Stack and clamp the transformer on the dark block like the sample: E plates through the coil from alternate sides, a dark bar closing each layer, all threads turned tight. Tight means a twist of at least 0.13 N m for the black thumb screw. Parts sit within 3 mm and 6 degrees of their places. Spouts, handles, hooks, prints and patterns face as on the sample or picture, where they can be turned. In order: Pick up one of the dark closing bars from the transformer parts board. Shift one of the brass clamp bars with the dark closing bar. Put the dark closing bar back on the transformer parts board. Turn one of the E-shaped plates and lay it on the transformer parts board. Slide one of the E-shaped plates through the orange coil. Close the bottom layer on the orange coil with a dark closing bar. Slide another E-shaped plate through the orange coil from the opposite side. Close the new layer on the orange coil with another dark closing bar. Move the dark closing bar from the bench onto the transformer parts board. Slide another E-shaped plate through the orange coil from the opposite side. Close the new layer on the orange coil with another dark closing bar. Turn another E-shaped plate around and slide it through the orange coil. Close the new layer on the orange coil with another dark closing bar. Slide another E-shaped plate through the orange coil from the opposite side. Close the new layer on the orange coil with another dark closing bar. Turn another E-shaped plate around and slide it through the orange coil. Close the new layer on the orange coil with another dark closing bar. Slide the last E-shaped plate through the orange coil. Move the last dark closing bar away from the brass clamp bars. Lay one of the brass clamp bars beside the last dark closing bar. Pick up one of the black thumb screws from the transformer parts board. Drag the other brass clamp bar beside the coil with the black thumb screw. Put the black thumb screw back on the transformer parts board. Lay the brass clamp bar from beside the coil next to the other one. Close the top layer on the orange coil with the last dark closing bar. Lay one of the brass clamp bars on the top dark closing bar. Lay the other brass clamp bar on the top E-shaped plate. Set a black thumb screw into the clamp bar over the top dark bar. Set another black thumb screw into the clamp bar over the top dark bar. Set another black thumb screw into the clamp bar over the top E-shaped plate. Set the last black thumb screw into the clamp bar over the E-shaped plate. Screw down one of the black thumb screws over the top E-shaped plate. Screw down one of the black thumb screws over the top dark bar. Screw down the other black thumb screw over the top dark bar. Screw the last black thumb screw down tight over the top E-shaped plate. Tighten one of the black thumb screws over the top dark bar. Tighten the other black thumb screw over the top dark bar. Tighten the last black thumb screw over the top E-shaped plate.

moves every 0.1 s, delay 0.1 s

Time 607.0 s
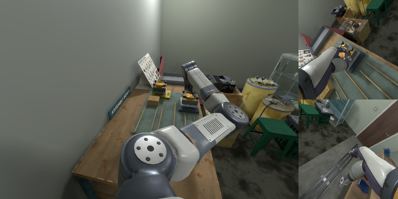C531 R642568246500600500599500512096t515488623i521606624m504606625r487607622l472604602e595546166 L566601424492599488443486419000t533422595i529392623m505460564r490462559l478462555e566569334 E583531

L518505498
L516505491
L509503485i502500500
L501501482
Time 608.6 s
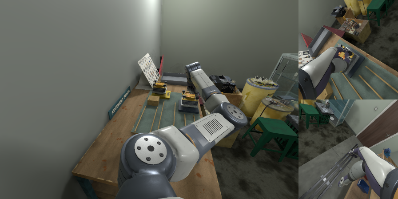C531 R642568246500600500599500512096t515488623i521606624m504606625r487607622l472604602e595546166 L572603424492599489444486418000t533422595i527388620m505460564r490462559l478462555e567570333 E583531

L490498485e506502490
L482496492i500505502
L479494502i498506502
L481494510i497505502
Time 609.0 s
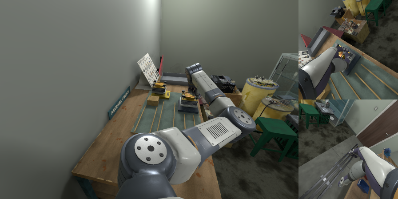C531 R642568246500600500599500512096t515488623i521606624m504606625r487607622l472604602e595546167 L570602419492599489443486419000t533422595i532388620m505460564r490462559l478462555e569571329 E583531

L488496517i496503502
L499500517i497499500
L509502512i499498499
L515503507
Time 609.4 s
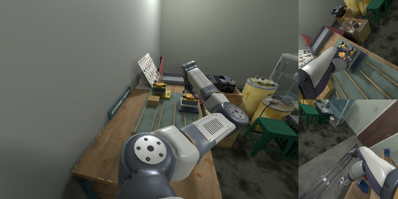C531 R642568246500600500599500512096t515488623i521606624m504606625r487607622l472604602e595546166 L567601424492599488443486419000t533422595i530393622m505460564r490462559l478462555e566569334 E583531

L512503503
Li501499500
hold
hold
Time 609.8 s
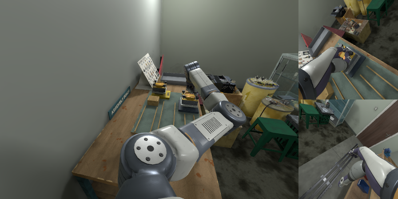C531 R642568246500600500599500512096t515488623i521606624m504606625r487607622l472604602e595546166 L570602426492599489443486419000t533422595i528390621m505460564r490462559l478462555e565569335 E583531

L506502494
L512504489
L509503485
L501501483
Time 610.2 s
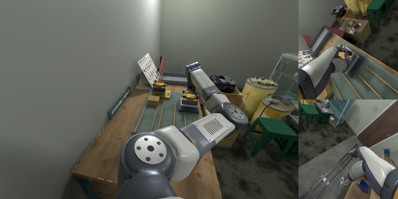C531 R642568246500600500599500512096t515488623i521606624m504606625r487607622l472604602e595546166 L573603424492599489444486418000t533422595i527387620m505460564r490462559l478462555e567570333 E583531

L491497485
L483495492
L479494502i498506502
L481495511i497505502
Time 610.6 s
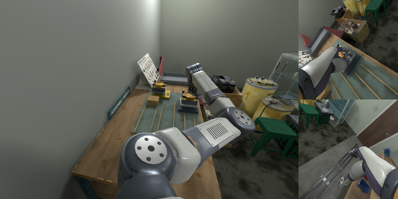C531 R642568246500600500599500512096t515488623i521606624m504606625r487607622l472604602e595546167 L571602419492599489443486419000t533422595i532388621m505460564r490462559l478462555e569572329 E583531

L488497517i495503501
L500500516i498499500
L510502512
L516503506i500497499
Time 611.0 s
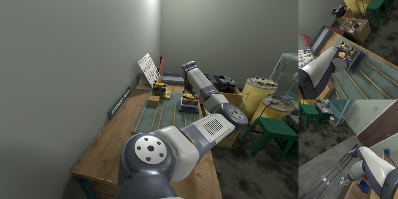C531 R642568246500600500599500512096t515488623i521606624m504606625r487607622l472604602e595546166 L567601423492599488443486419000t533422595i528393622m505460564r490462559l478462555e566570334 E583531

L518505498
L515505491e508501488
L509504485i502500500
L501501482i503502501
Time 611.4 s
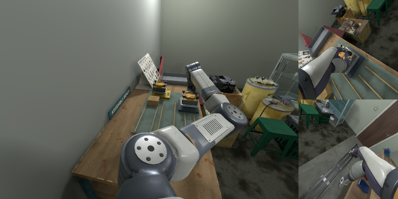C531 R642568246500600500599500512096t515488623i521606624m504606625r487607622l472604602e595546166 L573603424492599489444486418000t533422595i527388620m505460564r490462559l478462555e567570333 E583531

L491498485i502505502
L484495491
L486496497i498506502
L492499500i498505502
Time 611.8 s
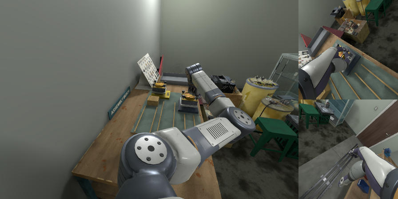C531 R642569246500600500599500512096t515488623i521606624m504606625r487607622l472604602e595546167 L571602419492599489443486419000t533422595i532389621m505460564r490462559l478462555e569571329 E583531

Li497503501
Li498500500
L500498499i499498499
L499492498i499497499
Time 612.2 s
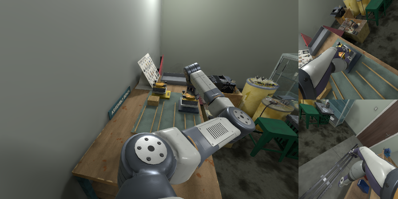C531 R642568246500600500599500512096t515488623i521606624m504606625r487607622l472604602e595546166 L569602418492599489443486419000t533422595i529393622m505460564r490462559l478462555e569571329 E583531

L499484497
L500475498i500499500
L501470502
L504474518
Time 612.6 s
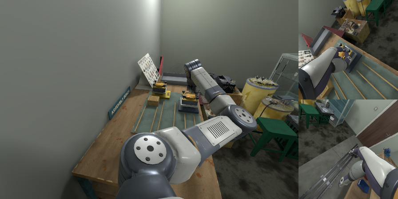C531 R642568246500600500599500512096t515488623i521606624m504606625r487607622l472604602e595546166 L569596418492599489443486419000t533422595i528390621m505460564r490462559l478462555e570569329 E583531

L507483536
L509492549
L510500551
L509509545
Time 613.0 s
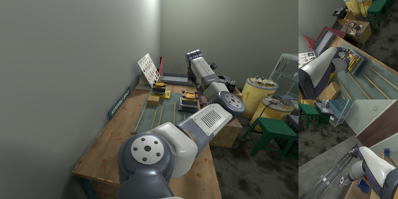C531 R642568246500600500599500512096t515488623i521606624m504606625r487607622l472604602e595546166 L571588430492599488443486419000t533422595i529390621m505460564r490462559l478462555e562560341 E583531

L507517535
L505524519
L502527507
L501523500
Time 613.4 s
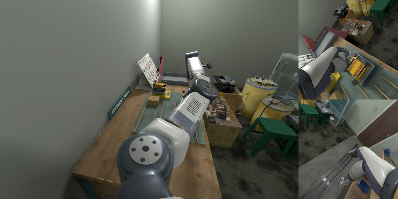C531 R642568246500600500599500512096t515488623i521606624m504606625r487607622l472604602e595546166 L574594445492599488443485419000t533422595i529390621m505460564r490462559l478462555e548557354 E583531

L501515499
L500509499
L500504499
hold
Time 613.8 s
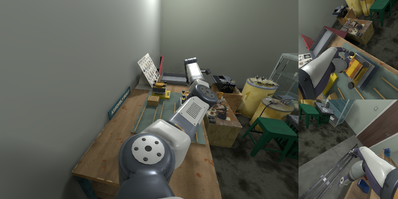C531 R642568246500600500599500512096t515488623i521606624m504606625r487607622l472604602e595546166 L574601445492599489443486419000t533422595i529390621m505460564r490462559l478462555e549562353 E583531

hold
hold
L505504493e510502492
L510506486e518505486
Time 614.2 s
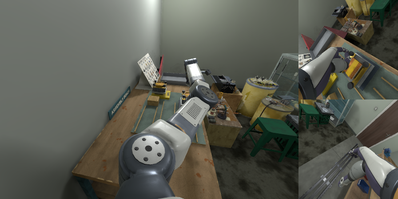C531 R642568246500600500599500512096t515488623i521606624m504606625r487607622l472604602e595546166 L575602444492599489443486419000t533422595i529390621m505460564r490462559l478462555e549562353 E583531

L509505482
L501501482
L490498486
L482495493i499506502
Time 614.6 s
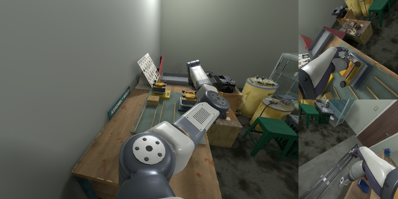C531 R642568246500600500599500512096t515488623i521606624m504606625r487607622l472604602e595546166 L577603437492599489443487419000t533422595i530386620m505460564r490462559l478462555e556565346 E583531

L479494502i498506502
L481494511
L489496517i497501501
L500500516i499498500
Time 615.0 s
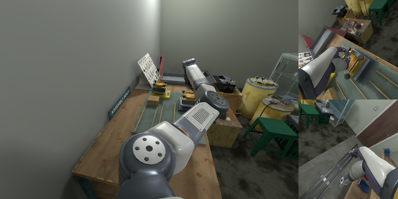C531 R642568246500600500599500512096t515488623i521606624m504606625r487607622l472604602e595546166 L570601439492599489443486419000t533422595i529393622m505460564r490462559l478462555e557565346 E583531

L510502512
L516503506
L518505498i500499499
L515505491
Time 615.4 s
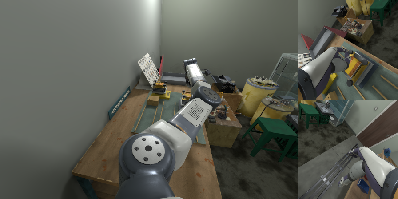C531 R642568246500600500599500512096t515488623i521606624m504606625r487607622l472604602e595546166 L574602443492599488444486419000t533422595i527391622m505460564r490462559l478462555e551563351 E583531

L509504485500501500500
L502502482i502503501
L491498485i502504502
L483495492i500507503e507500492
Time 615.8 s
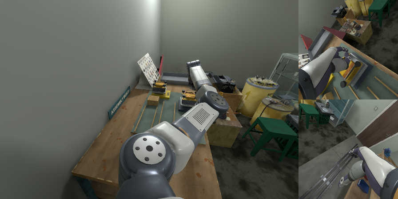C531 R642568246500600500599500512096t515488623i521606624m504606625r487607622l472604602e595546166 L577603437492599489443486419000t533422595i530386619m505460564r490462559l478462555e556565346 E583531

L479494502i499505502
L481495510i498504502
L488497517i496500501
L499499517i498499500
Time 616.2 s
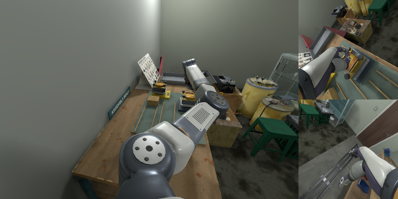C531 R642568246500600500599500512096t515488623i521606624m504606625r487607622l472604602e595546166 L570601439492599489443486419000t533422595i530392622m505460564r490462559l478462555e557565346 E583531

L510502512i499498499
L516504506
L518505498
L516504491
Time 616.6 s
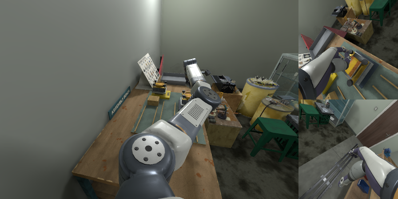C531 R642568246500600500599500512096t515488623i521606624m504606625r487607622l472604602e595546166 L574602443492599488443486419000t533422595i528390621m505460564r490462559l478462555e551563351 E583531

L509503485
L501501482
L491498486
L483496492i500505502
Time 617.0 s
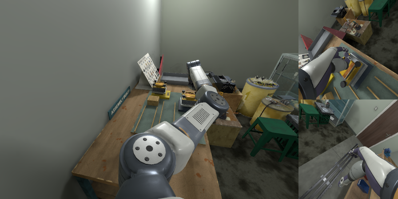C531 R642568246500600500599500512096t515488623i521606624m504606625r487607622l472604602e595546166 L577603437492599489443486419000t533422595i530386619m505460564r490462559l478462555e556565346 E583531

L479495502i498506502
L481495510i497505502
L488496517i495501501
L499499517i498498500
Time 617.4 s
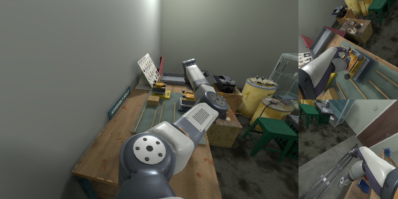C531 R642568246500600500599500512096t515488623i521606624m504606625r487607622l472604602e595546166 L570601439492599489443486419000t533422595i530393622m505460564r490462559l478462555e556566346 E583531

L509502512
L516504506i500498499
L519505498
L516504491i501499499
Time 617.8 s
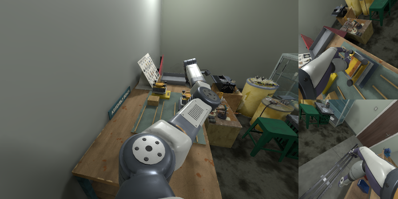C531 R642568246500600500599500512096t515488623i521606624m504606625r487607622l472604602e595546166 L574602443492599488443486419000t533422595i527391622m505460564r490462559l478462555e551563351 E583531

L509503485i502500500e518504484
L501501482
L491498485i502504502
L483496492i500505502
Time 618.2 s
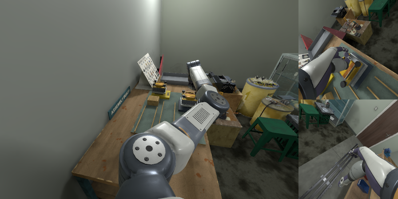C531 R642568246500600500599500512096t515488623i521606624m504606625r487607622l472604602e595546166 L577603437492599489443486419000t533422595i530386619m505460564r490462559l478462555e556565346 E583531

L479495502i498506502
L481495511i497504502
L488496517i495501501
L499499516i498499500
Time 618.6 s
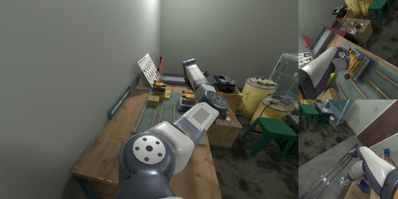C531 R642568246500600500599500512096t515488623i521606624m504606625r487607622l472604602e595546166 L570601439492599489443486419000t533422595i530392622m505460564r490462559l478462555e556565346 E583531

L510502512i499498499
L515503507i500498499
L512503503
hold
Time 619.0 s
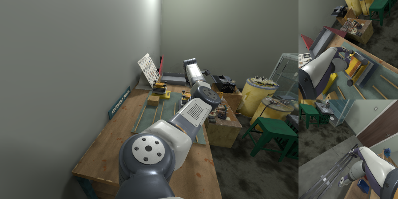C531 R642568246500600500599500512096t515488623i521606624m504606625r487607622l472604602e595546166 L574602443492599488443486419000t533422595i528391621m505460564r490462559l478462555e551563351 E583531

hold
hold
L507502495
L512504490
L509503485
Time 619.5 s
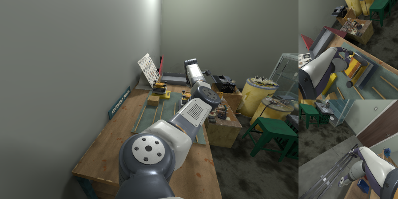C531 R642568246500600500599500512096t515488623i521606624m504606625r487607622l472604602e595546166 L575602443492599489443486419000t533422595i528390621m505460564r490462559l478462555e551563351 E583531

L501501482i502503501
L491498486
L483496492
L479494502i498505502
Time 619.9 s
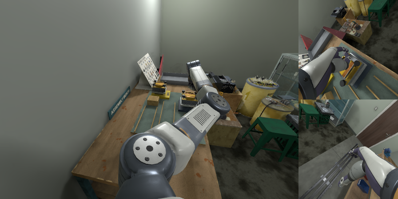C531 R642569246500600500599500512096t515488623i521606624m504606625r487607622l472604602e595546166 L576603437492599489443486419000t533422595i531387620m505460564r490462559l478462555e557566345 E583531

L481494510i497504502
L488496517i497501501
L499499517i499499500
L510502512i499498499
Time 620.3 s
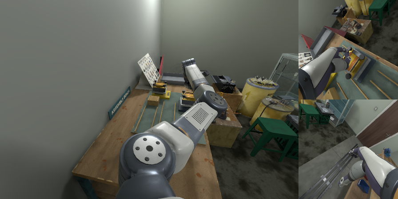C531 R642568246500600500599500512096t515488623i521606624m504606625r487607622l472604602e595546166 L570601440492599489443486419000t533422595i529393622m505460564r490462559l478462555e555565348 E583531

L516504506
L518505498
L516504491i501498499
L510503485e518503484
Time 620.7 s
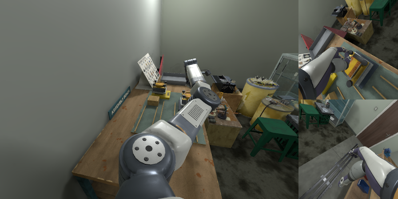C531 R642568246500600500599500512096t515488623i521606624m504606625r487607622l472604602e595546166 L575602443492599488443486419000t533422595i527390621m505460564r490462559l478462555e551564351 E583531

L502501482i503502501e519504483
L491498485i503503502
L482496492i501504502
L479495502i499506502
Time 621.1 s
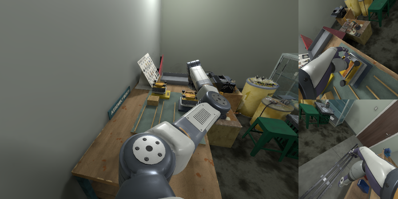C531 R642568246500600500599500512096t515488623i521606624m504606625r487607622l472604602e595546166 L576602437492599489443486419000t533422595i531386620m505460564r490462559l478462555e557565345 E583531

L481495510i498504502
L488497517i495502501
L499500517i497500500
L510502512i498499499
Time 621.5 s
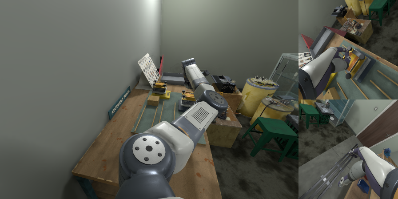C531 R642568246500600500599500512096t515488623i521606624m504606625r487607622l472604602e595546166 L570601440492599489443486419000t533422595i531391622m505460564r490462559l478462555e555564348 E583531

L517503506
L518505498
L515505491
L510504485
